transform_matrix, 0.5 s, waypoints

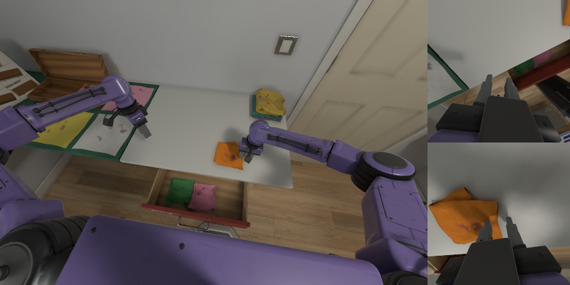R 502 -88 828, 1 10 -99, -6 -99 -10, 33. L 474 361 972, -9 -11 -99, -61 -78 14, 29. Base. Head 9 57. Camera 119 10 1519, 53 8 -84, 15 -99 0
right matrix: 0.998 -0.056 0.006 0.502 -0.056 -0.993 0.102 -0.088 0.000 -0.102 -0.995 0.828; gripper: 0.033
left matrix: 0.790 -0.607 -0.088 0.474 -0.613 -0.782 -0.112 0.361 -0.001 0.143 -0.990 0.972; gripper: 0.029
base: 0.000 0.000 0.000
head: 0.149 1.000

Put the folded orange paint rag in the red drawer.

right matrix: 0.998 -0.055 0.011 0.502 -0.056 -0.990 0.128 -0.078 0.004 -0.129 -0.992 0.814; gripper: 0.030
left matrix: 0.790 -0.607 -0.088 0.474 -0.613 -0.782 -0.113 0.361 -0.001 0.143 -0.990 0.972
base: 0.000 0.000 -0.001
